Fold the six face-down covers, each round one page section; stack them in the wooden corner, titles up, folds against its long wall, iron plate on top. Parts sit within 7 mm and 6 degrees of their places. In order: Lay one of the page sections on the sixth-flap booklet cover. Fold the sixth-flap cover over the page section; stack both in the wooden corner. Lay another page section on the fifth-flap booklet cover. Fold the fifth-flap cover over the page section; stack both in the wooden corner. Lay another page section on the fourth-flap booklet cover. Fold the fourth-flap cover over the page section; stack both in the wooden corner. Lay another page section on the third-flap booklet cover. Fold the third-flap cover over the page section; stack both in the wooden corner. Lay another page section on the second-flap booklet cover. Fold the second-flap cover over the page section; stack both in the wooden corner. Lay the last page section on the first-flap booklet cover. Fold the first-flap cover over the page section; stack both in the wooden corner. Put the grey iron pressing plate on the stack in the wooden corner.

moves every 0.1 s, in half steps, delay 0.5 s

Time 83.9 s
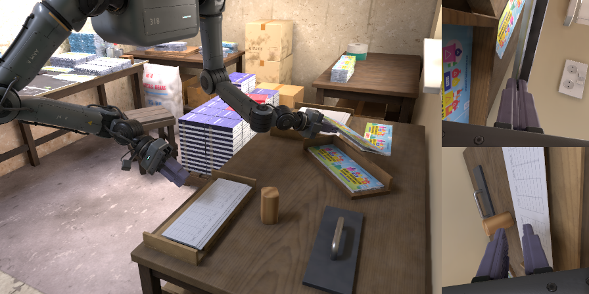C525 R470626461574554461452584525022e363559448 L601624542593531521530405507002e491586583

B502484500
B501491500
hold
hold
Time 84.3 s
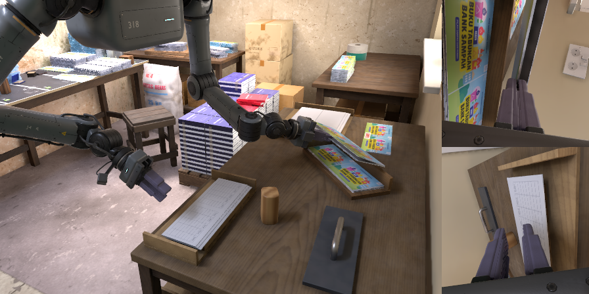C525 R460626444574554461452584525022e353559431 L590624525593531521530405507002e481586567

hold
hold
hold
hold
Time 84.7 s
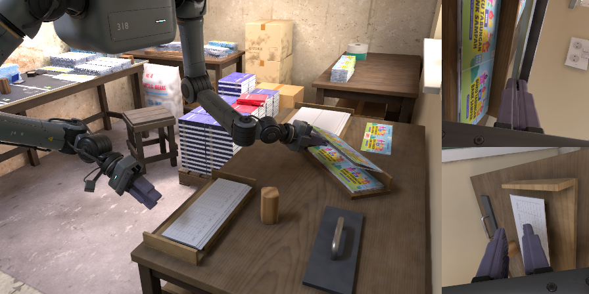C525 R455626437575554461452584525022e348559424 L586624519593531521530405507002e476586560

hold
L504512505
L509526509500498500500
L512538512501498502500
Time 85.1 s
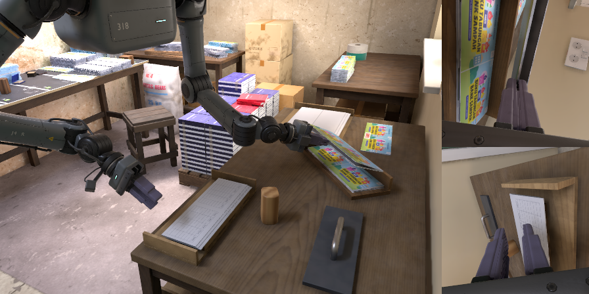C525 R456626438575554461452584525022e349559425 L586624519593531521530405507002e476586560

L514546511
L514542511501500502500
L511530510
L509522509
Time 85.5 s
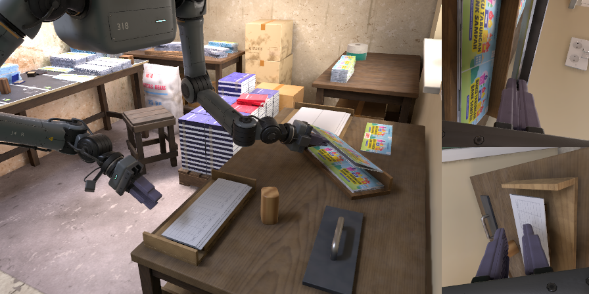C525 R456626437574554461452584525022e348559424 L586624519593531521530405507002e477586560

L509518509500500500512
L505510506
hold
hold
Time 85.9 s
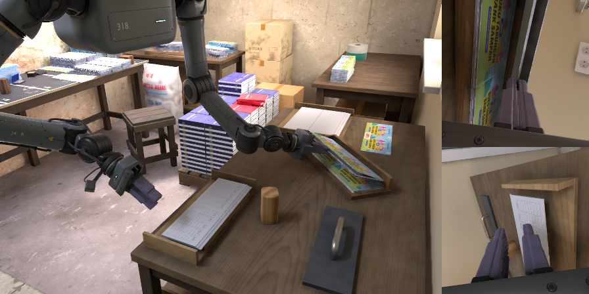C525 R456626437574554461452584525022e348559424 L589634522592532522531405506002e479586558

hold
hold
hold
hold
